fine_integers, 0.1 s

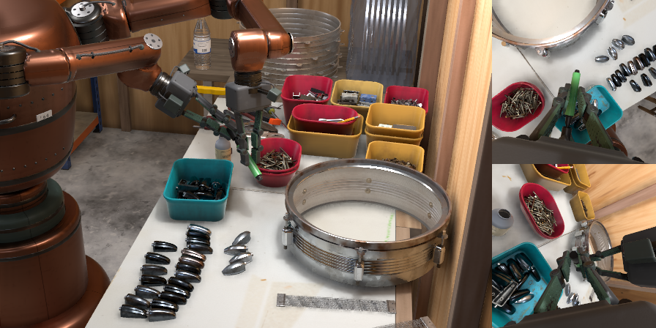R 536 415 193, 54 63 -55, 48 31 82, 18. L 627 420 156, 11 -3 -99, -5 -100 3, 18. Camera 1869 -444 941, -73 50 -47, 56 83 0
53608,41502,19265,10765,23256,13231,1776,62745,41982,15580,31056,-789,1701,1754

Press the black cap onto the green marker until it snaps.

54285,41481,18906,10770,23251,13248,0,62076,42013,15917,31053,-782,1686,1
